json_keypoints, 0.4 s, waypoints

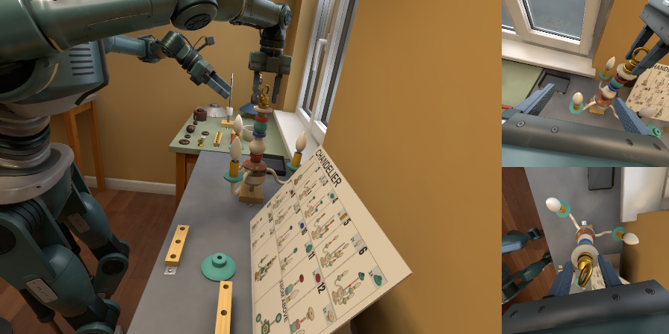R 569 24 339, 0 -1 -100, 99 -14 0, 46. L 482 156 327, 81 -20 -56, -25 -97 -1, 110. Base. Camera 307 -727 483, 29 86 -42, 96 -26 12
{"right": {"points": [569.9, 24.9, 458.7, 536.9, 28.6, 338.8, 601.8, 19.2, 338.6]}, "left": {"points": [385.2, 179.9, 393.9, 465.9, 93.0, 326.4, 497.8, 219.0, 327.5]}, "base": [0.0, 0.0, 0.000]}

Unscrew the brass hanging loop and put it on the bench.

{"right": {"points": [570.2, 24.6, 458.5, 559.6, 25.0, 338.6, 579.4, 22.2, 338.5]}, "left": {"points": [385.3, 180.8, 393.4, 465.9, 93.2, 326.6, 498.2, 219.1, 327.0]}}
